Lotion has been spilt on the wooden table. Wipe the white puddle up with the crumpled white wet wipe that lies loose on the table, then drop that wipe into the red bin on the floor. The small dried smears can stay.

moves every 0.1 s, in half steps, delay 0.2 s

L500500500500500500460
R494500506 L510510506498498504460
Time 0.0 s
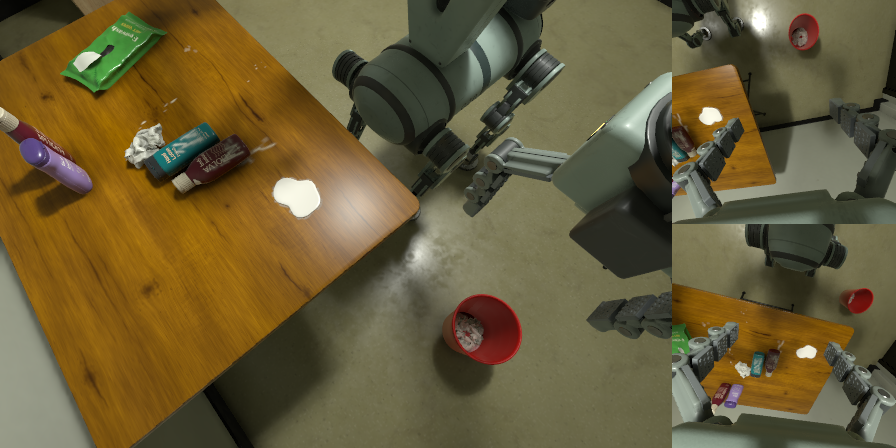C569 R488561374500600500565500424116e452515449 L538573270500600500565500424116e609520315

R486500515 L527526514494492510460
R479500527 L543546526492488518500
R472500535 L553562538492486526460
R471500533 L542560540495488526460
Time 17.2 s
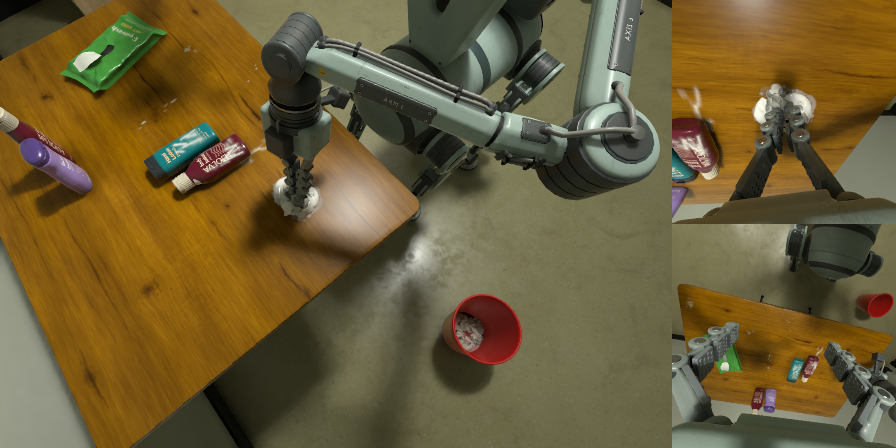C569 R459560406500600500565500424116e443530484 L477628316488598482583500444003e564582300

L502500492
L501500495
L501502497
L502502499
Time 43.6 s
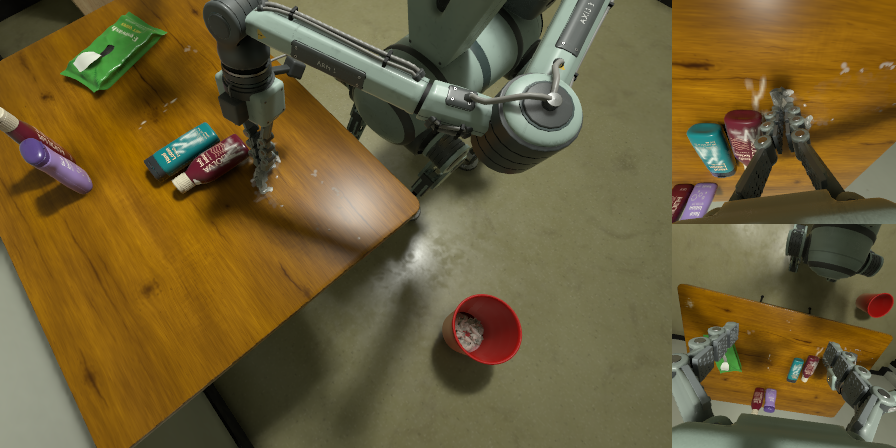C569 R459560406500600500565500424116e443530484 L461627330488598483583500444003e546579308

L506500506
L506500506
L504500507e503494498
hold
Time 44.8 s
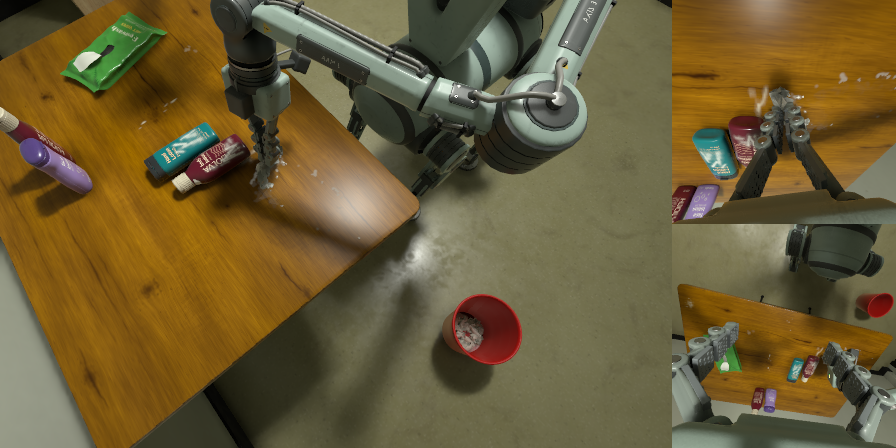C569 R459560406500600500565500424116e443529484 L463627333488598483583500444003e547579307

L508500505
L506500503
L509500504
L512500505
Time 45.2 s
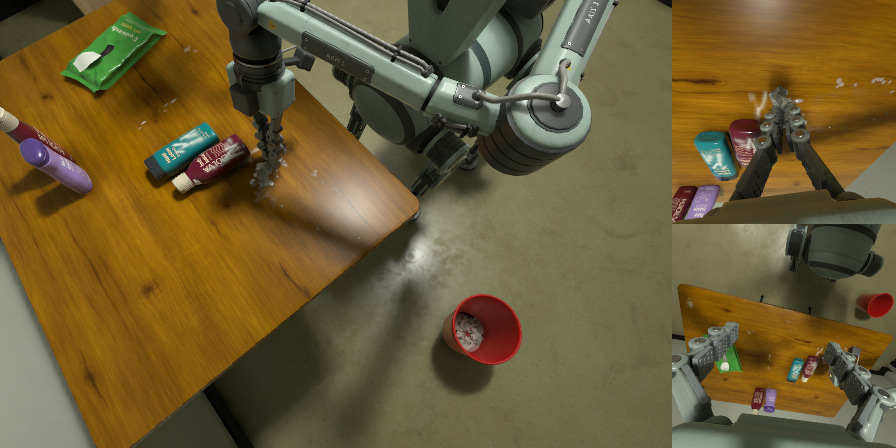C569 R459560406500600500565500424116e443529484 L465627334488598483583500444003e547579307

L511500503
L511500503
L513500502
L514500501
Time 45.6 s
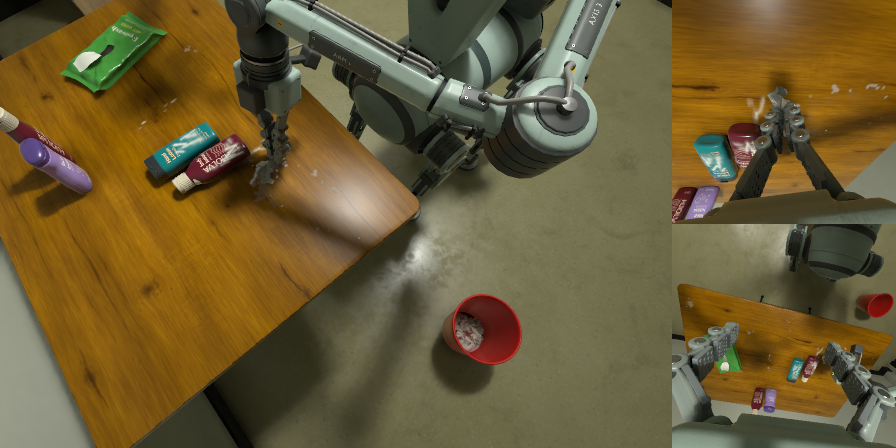C569 R459560406500600500565500424116e443529484 L467627334488598483583500444003e549579306

L513500499
L512500497
L512500497
L513500499
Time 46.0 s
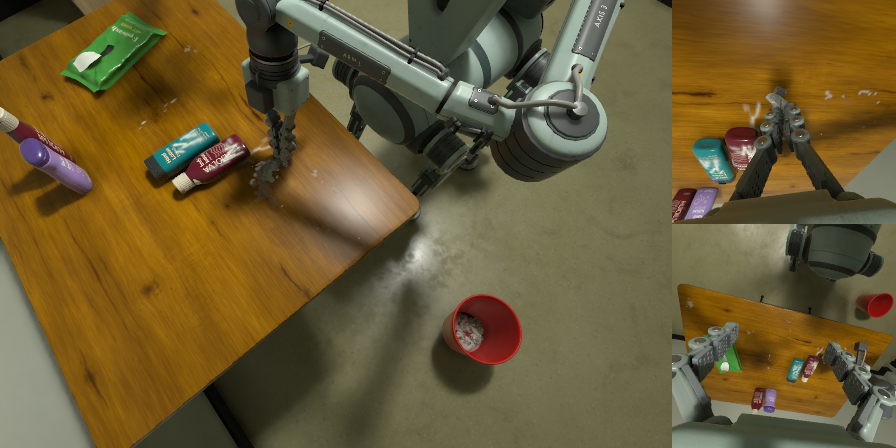C569 R459560406500600500565500424116e443529484 L470627334488598483583500444003e552580305

L514500496
L513500495
L514500496
L516500495
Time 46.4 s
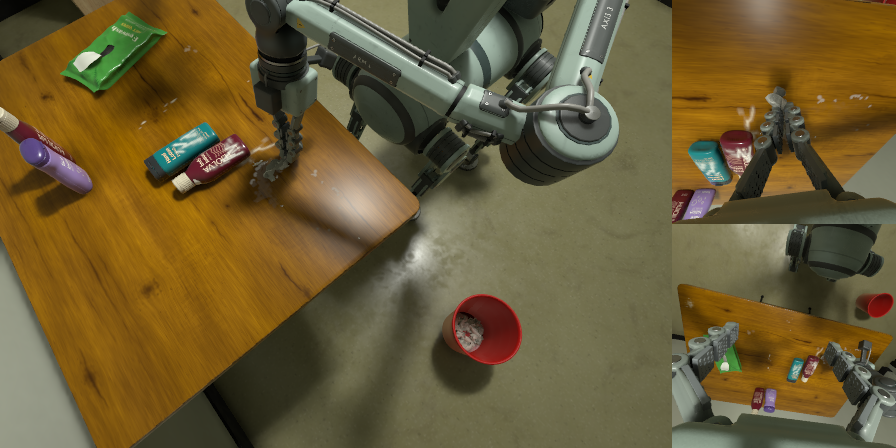C569 R459560406500600500565500424116e443529484 L473627333488598483583500444003e554580304

L517500493
L517500493
L517500493
L517500493
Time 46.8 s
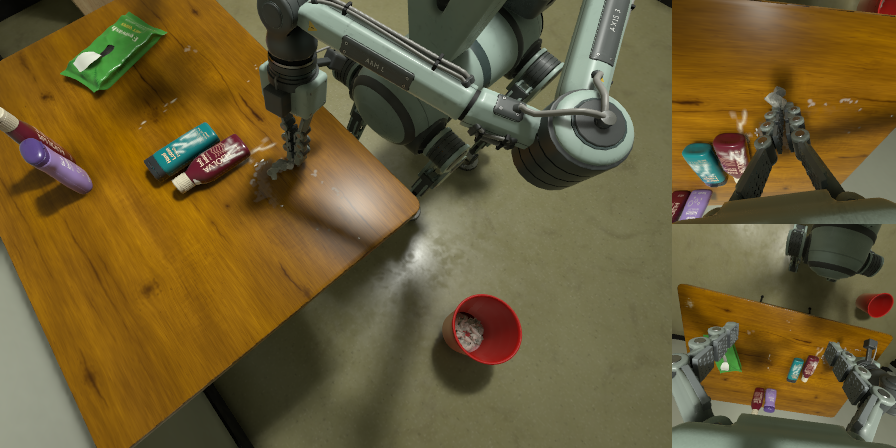C569 R459560406500600500565500424116e443529484 L477627332488598483583500444003e558580302

L517500493
L515500491
L516500488
L514500489
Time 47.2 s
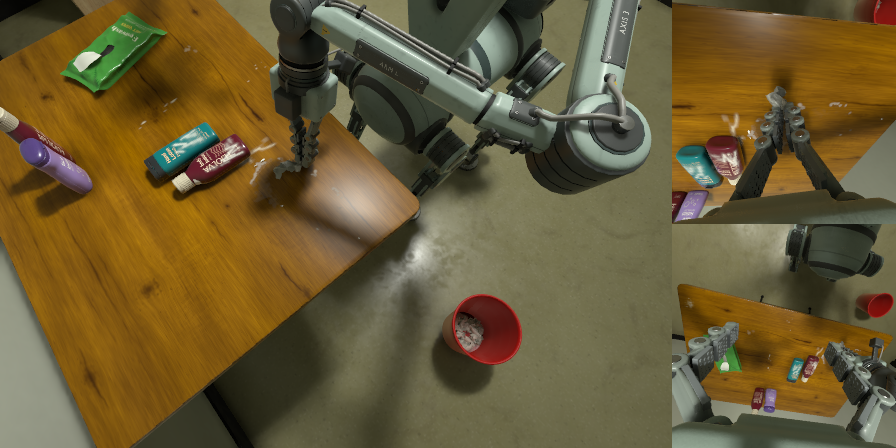C569 R459560406500600500565500424116e443529484 L480627330488598483583500444003e561580301

L514500489
L514500489
L514500489
L514500489e518494494
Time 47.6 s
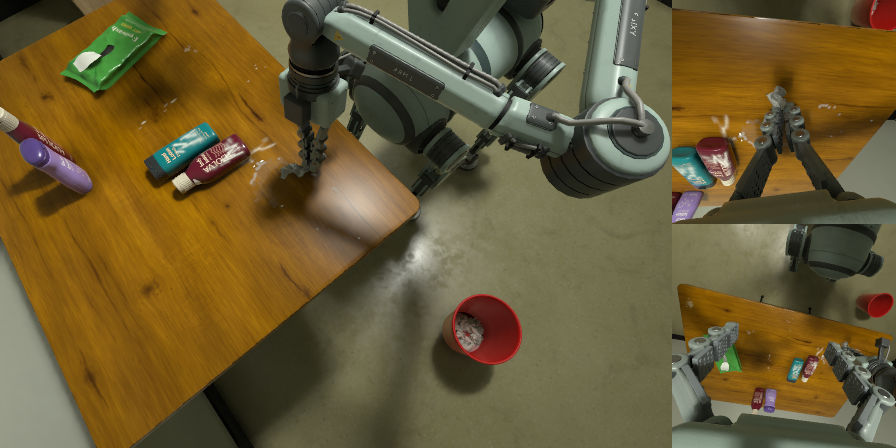C569 R459560406500600500565500424116e443529484 L484627328488598483583500444003e565580300

L513500487e518492494
L512500488
L512500488
L513500487
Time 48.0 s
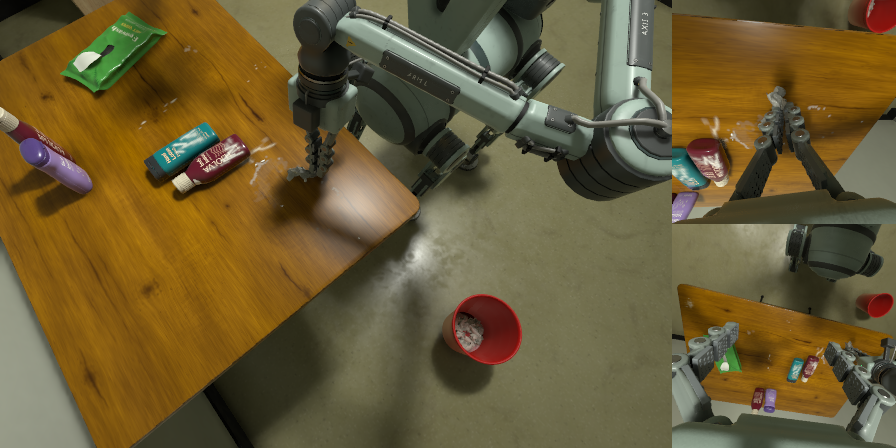C569 R459560406500600500565500424116e443530484 L486627325488598483583500444003e569579299

L513500487
L513500487
L513500487
L512500486
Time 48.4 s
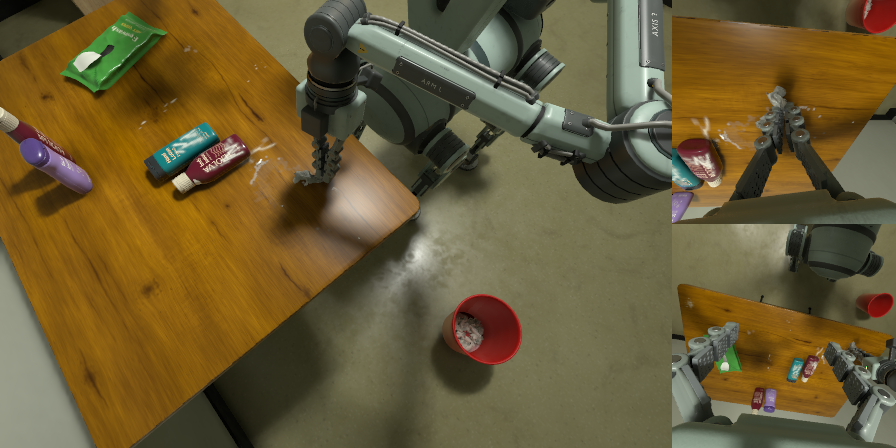C569 R459560406500600500565500424116e443530484 L490627322488598483583500444003e573579298

L512500486
L511500487
L512500486
L512500486
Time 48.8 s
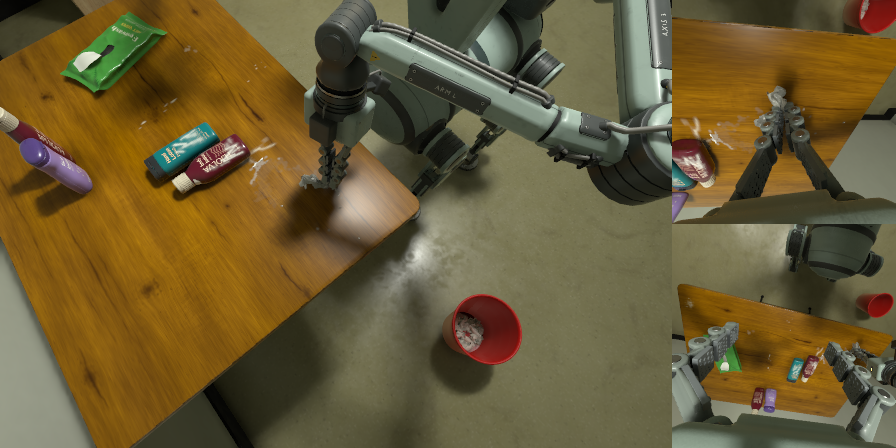C569 R459560406500600500565500424116e443530484 L492627319488598483583500444003e577579297

L512500486
L512500486
L512500486
L511498487
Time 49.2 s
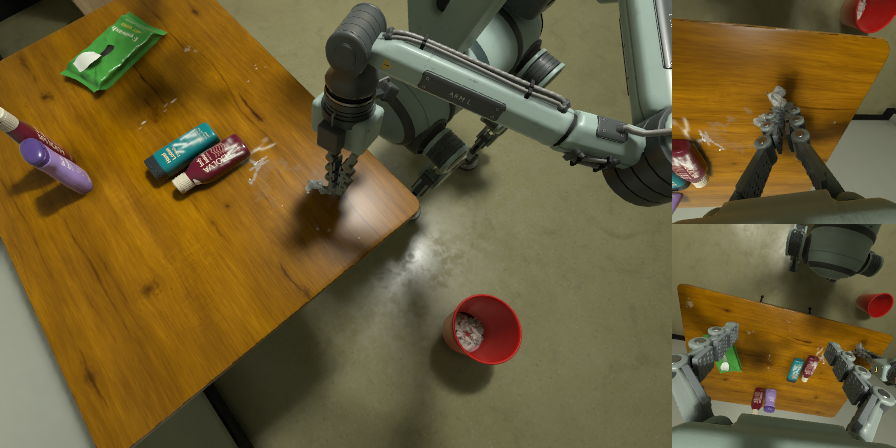C569 R459560406500600500565500424116e443530484 L495627316488598483583500444003e581579297

L507492491
L502482499
L498468501
L500456500
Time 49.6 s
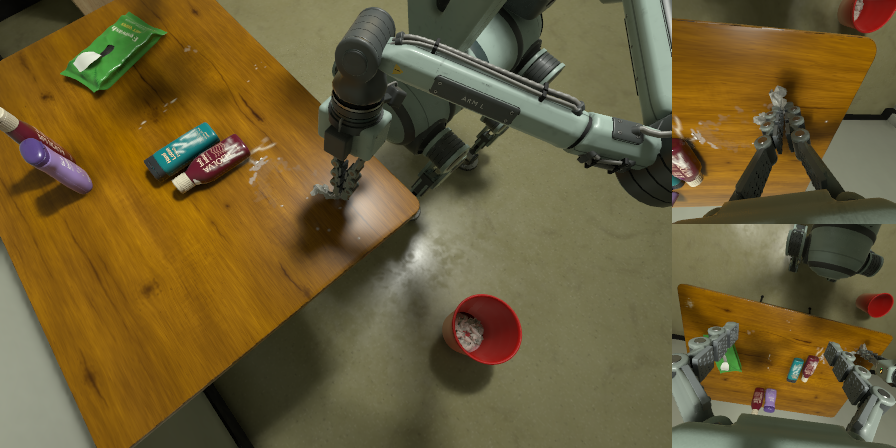C569 R459560406500600500565500424116e443530484 L496625315488598483583500444003e583579297

L501442497
L500430496e490464499
Re502498503 L501428490
L503430482
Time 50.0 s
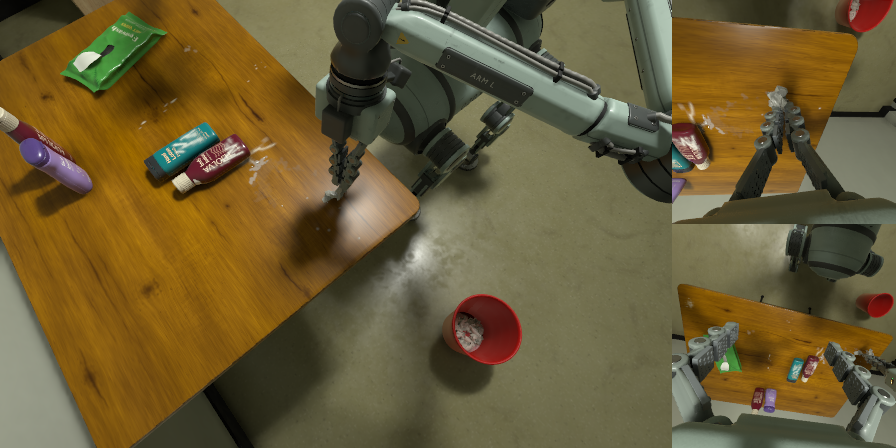C569 R459561406500600500565500424116e443530484 L496611314488598483583500444003e581573296

L504442463
L504460449
L505478450
L504492460
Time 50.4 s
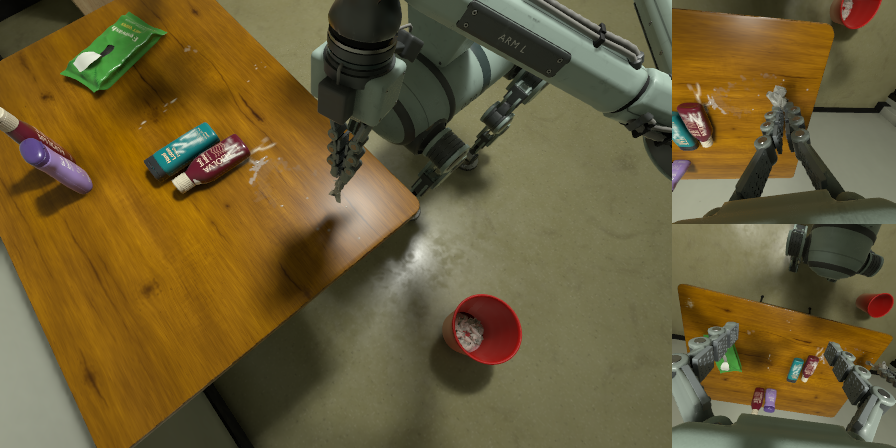C569 R459560406500600500565500424116e443529484 L497600305488598483583500444003e582567296

L503498477
hold
hold
hold
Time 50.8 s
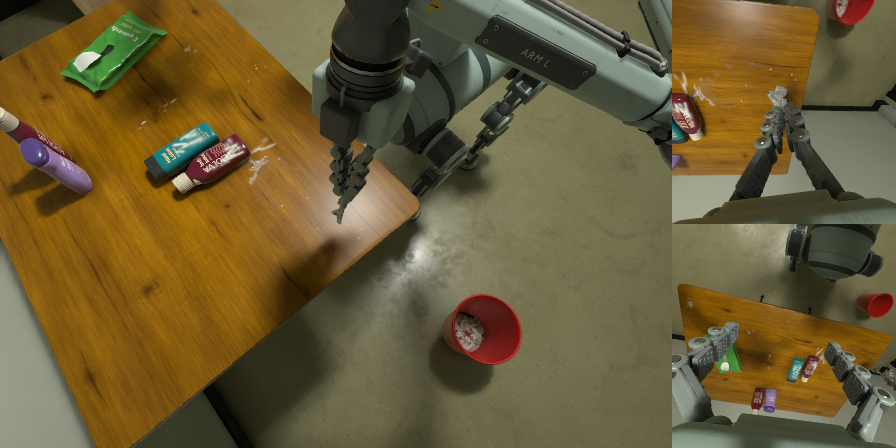C569 R459560406500600500565500424116e443529484 L498599301488598483583500444003e584567296

hold
hold
hold
hold
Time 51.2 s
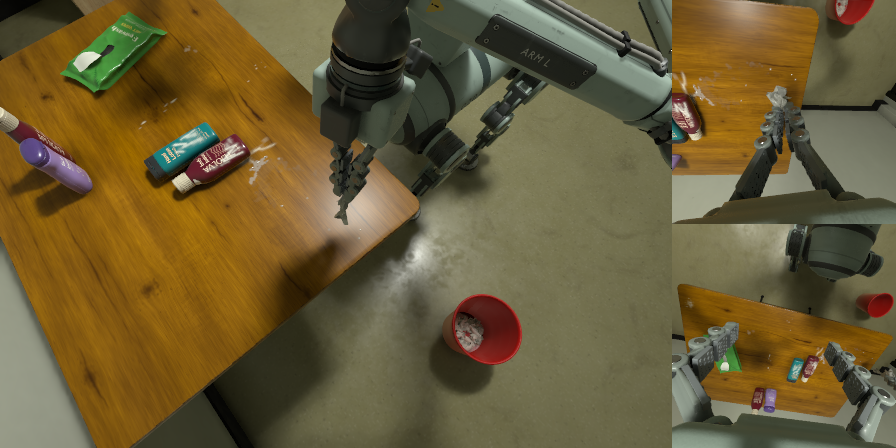C569 R459560406500600500565500424116e443529484 L498599301488598483583500444003e584567296

hold
hold
hold
hold
